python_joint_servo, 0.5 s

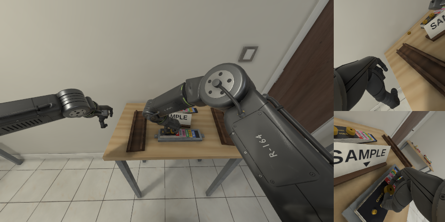R joints 113 -9 -140 77 -69 81 -32, 529 -42 39, -1 0 -100, 18 -98 0, 11, tips 14 23 90, 15 55 91, 5 38 53, -8 35 48, -18 35 43. L joints 116 65 -116 119 66 -61 60, 521 263 133, 0 0 -100, -100 0 0, 33, tips 13 -8 91, 13 -70 93, 6 -37 62, -9 -34 56, -18 -32 49. Torso joints 677. Base. Camera 140 -1 507, 77 -2 -64, -2 -100 0
right.servo_j([1.978, -0.162, -2.436, 1.340, -1.201, 1.417, -0.555])
right.gripper.move(0.011)
right.move_thumb(0.014, 0.023, 0.090)
right.move_index(0.015, 0.055, 0.091)
right.move_middle(0.005, 0.038, 0.053)
right.move_ring(-0.008, 0.035, 0.048)
right.move_little(-0.018, 0.035, 0.043)
left.servo_j([2.026, 1.143, -2.029, 2.068, 1.155, -1.065, 1.052])
left.gripper.move(0.033)
left.move_thumb(0.013, -0.008, 0.091)
left.move_index(0.013, -0.070, 0.093)
left.move_middle(0.006, -0.037, 0.062)
left.move_ring(-0.009, -0.034, 0.056)
left.move_little(-0.018, -0.032, 0.049)
torso.move(0.677)
base.move(0.000, 0.000, 0.000)

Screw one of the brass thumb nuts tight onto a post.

right.servo_j([1.997, -0.153, -2.436, 1.390, -1.249, 1.376, -0.593])
right.gripper.move(0.012)
right.move_thumb(0.014, 0.022, 0.090)
right.move_index(0.014, 0.056, 0.092)
right.move_ring(-0.008, 0.036, 0.047)
left.servo_j([2.027, 1.144, -2.029, 2.068, 1.156, -1.064, 1.050])
left.move_ring(-0.009, -0.033, 0.056)
left.move_little(-0.017, -0.032, 0.049)
